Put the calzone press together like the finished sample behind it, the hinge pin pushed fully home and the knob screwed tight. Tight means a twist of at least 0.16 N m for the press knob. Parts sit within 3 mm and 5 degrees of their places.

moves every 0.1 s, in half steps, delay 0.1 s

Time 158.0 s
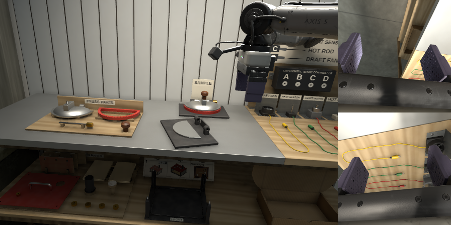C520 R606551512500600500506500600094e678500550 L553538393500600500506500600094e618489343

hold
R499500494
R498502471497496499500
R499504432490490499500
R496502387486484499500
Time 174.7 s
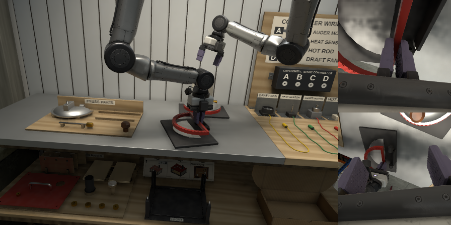C520 R549538530474596496587526542094e626514487 L534593472500600501597500525008e459523450

L495536516
L500530503
L500522500502502501500
hold
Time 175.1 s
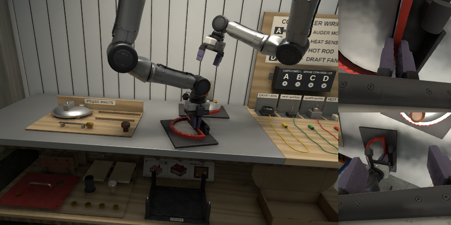C520 R549538530474596496587526542094e626514487 L533599476500600501597500525008e461524451

L500506497
L500504497500500500500
hold
hold
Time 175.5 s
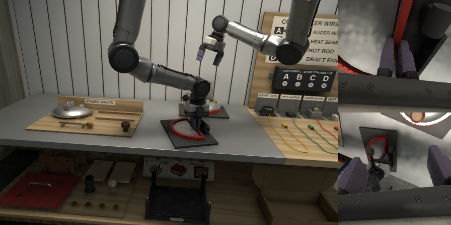C520 R549538530474596496587526542094e626514487 L533600476500600500597500525008e461524451

R500498500 L501500498500500500500
hold
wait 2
R501498498 L500500500
hold
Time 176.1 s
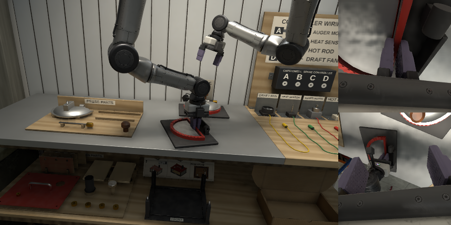C520 R549538530474596496587526542094e626514487 L533600476500600500597500525008e461524451

hold
hold
L500500500500500500512
hold
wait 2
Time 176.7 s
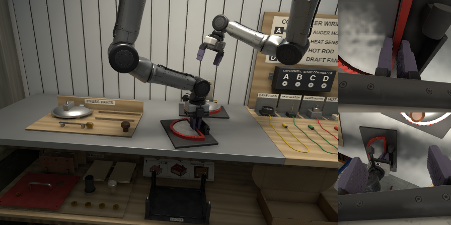C520 R549537530474596496587526542094e626514487 L533600476500600500597500525020e461524451

hold
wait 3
L500498500502500501500
L500496500
hold
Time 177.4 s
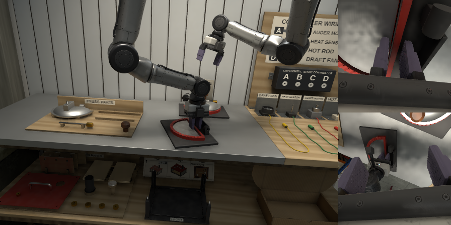C520 R549537530474596496587526542094e626514487 L533600476499600501597501525020e461524451

hold
L500496500
L496474499
L486452499500502500526
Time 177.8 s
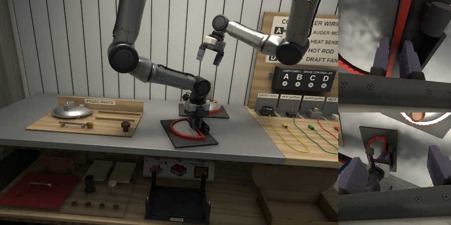C520 R549537530474596496587526542094e626514487 L533599476499600501597501525020e461524451

L452452505
L418464510500504500500
L389478513500506500500e401458507
L377486512500508500500e394448509
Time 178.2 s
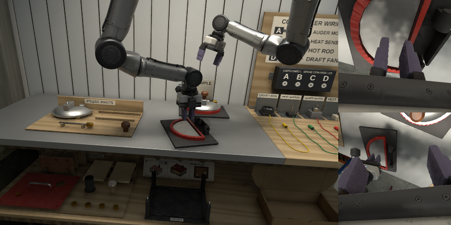C520 R549537530474596496587526542094e626514487 L521590477499600501597500523022e451521450

L372488515500508500500e394440506
L373488514500508500500e400436504
L373488514500508500500e406430503
L371488514500508500500e412424505
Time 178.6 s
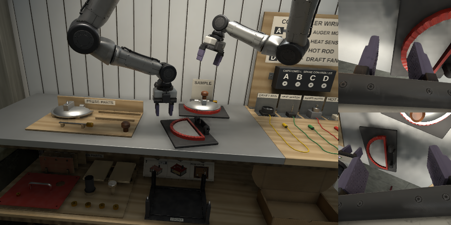C520 R549538530474596496587526542094e626514487 L495588480500600501599500517046e429509452

L372488513500508500500
L372488515500508500500
L373490514500508500500
L372488515500508500500
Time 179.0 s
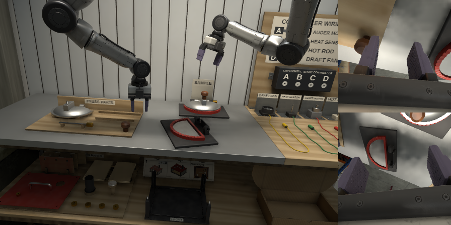C520 R549537530474596496587526542094e626514487 L469585483500600501599500511046e412492453

L372488513499508502500
L371488514499508502500
L373488514500508500500
L373488514498508499500
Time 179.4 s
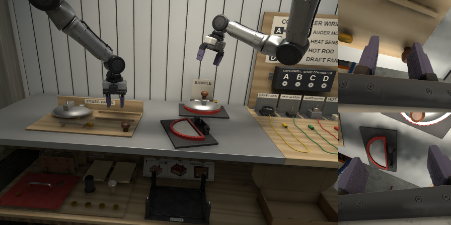C520 R549537530474596496587526542094e626514487 L442583486499600501600501505046e401476453

L373488514498508499500
L373488514500506500500
L373488511500506500500
L373488514500508500500
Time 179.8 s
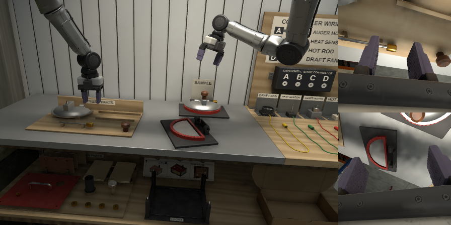C520 R549537530474596496587526542094e626514487 L416580489500600500600500500046e396464455

L375488515500508500500
L381488514500508500500
L401490509499506502500
L430492508500506500500
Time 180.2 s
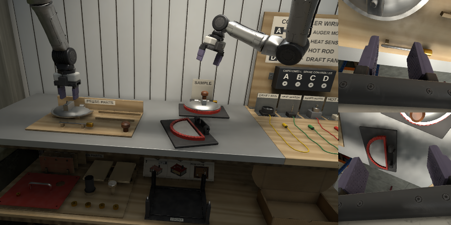C520 R549537530474596496587526542094e626514487 L390578492500600500600500495046e395459456

L463496503
L487500501
hold
hold
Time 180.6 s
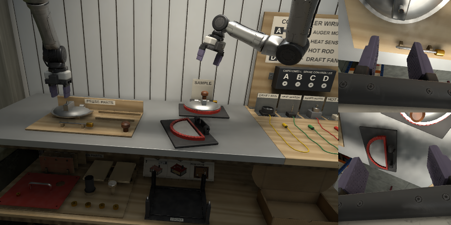C520 R549538530474596496587526542094e626514487 L384577493501600500600499493046e395459456

hold
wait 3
L500502500
hold
hold
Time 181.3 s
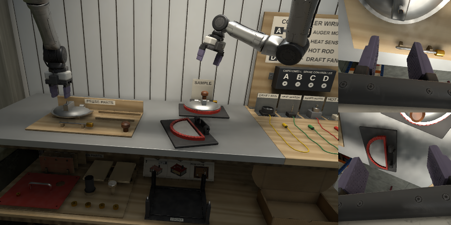C520 R549537530474596496587526542094e626514487 L384577493500600500600500493046e395459456

hold
L503514527
L505532554
L509548569502500501500e529568539
L506554559
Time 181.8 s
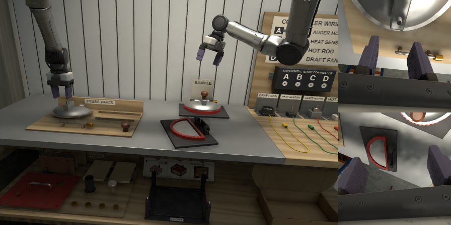C520 R549538530474596496587526542094e626514487 L384580498501600500600499493046e397464458

L502554541
L501550518
L499532504
hold
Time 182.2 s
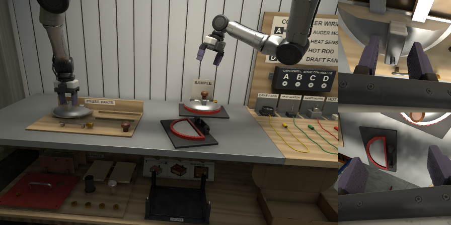C520 R549538530474596496587526542094e626514487 L385591507500600500600500493046e404478465

hold
L498500499500500500460
L501500498500500500460
L501500498500500500460
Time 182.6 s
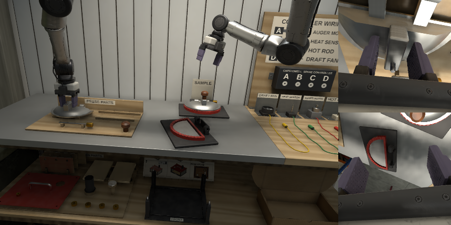C520 R549537530474596496587526542094e626514487 L385593507500600500600500493046e405479465

L500500500
hold
L500500500500500500461
hold
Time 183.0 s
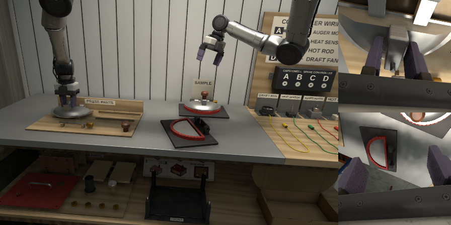C520 R549537530474596496587526542094e626514487 L385593507500600500600500493026e405479465

L500500500
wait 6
L499500502
hold
L499500502
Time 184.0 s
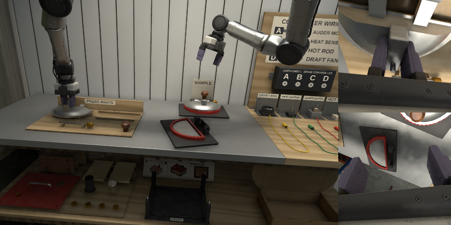C520 R549538530474596496587526542094e626514487 L385593507500600500600500493024e405479465

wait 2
L504470501500502500500
L515446496500504500500
L541442488499514502500
L577460477499522502500
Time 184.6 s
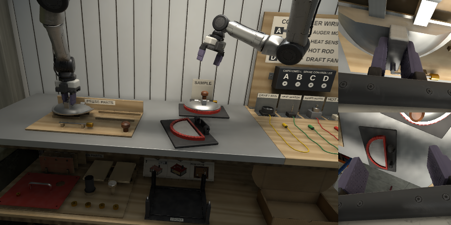C520 R549537530474596496587526542094e626514487 L387586507499600500600501490024e400470463

L608478470499530502500
L619486466502532501500
L622490466502534501500
L623490464502536501500
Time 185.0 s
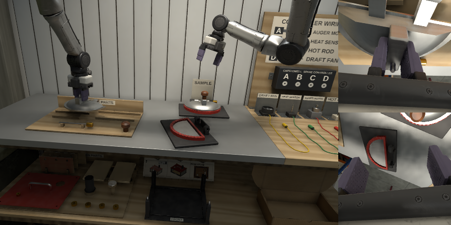C520 R549537530474596496587526542094e626514487 L406582501498600500596502472024e398466460

L624490467500536503500
L624490467500534503500
L624490467502534501500
L625492465502534501500
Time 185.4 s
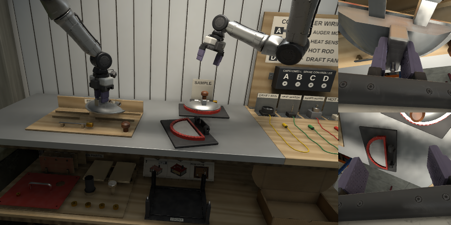C520 R549537530474596496587526542094e626514487 L431580494496600502586505449024e399469458

L624492467502534501500
L624490467502536501500e530556510
L623490464502536501500
L624490467502534501500
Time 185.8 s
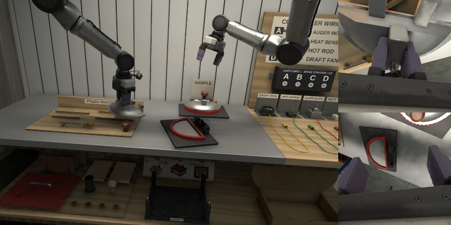C520 R549538530474596496587526542094e626514487 L460579485495600505568507427024e405482459

L625492465500534500500
L626490466502536501500
L625490465502536501500
L622490466503534500500e574570514
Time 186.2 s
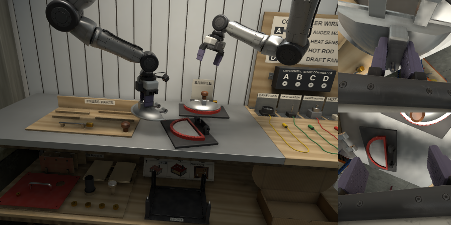C520 R549537530474596496587526542094e626514487 L483577479495600507550508414024e414494460

L615494468503532500500
L603500471503528500500
L573520479500520500500
L538534488500510500500
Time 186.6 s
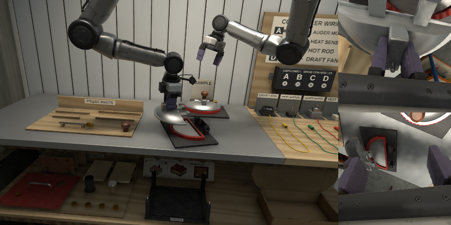C520 R549537530474596496587526542094e626514487 L507576472497599510529510405024e430508462

L512528497500504500500
hold
hold
hold
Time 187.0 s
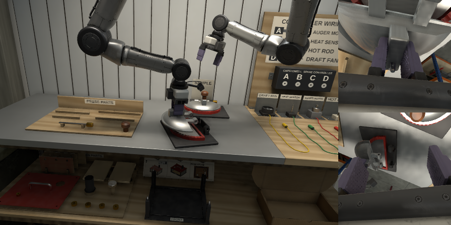C520 R549537530474596496587526542094e626514487 L512582470497599510524510403024e435512462

hold
L521500508
L542504514
L554504517
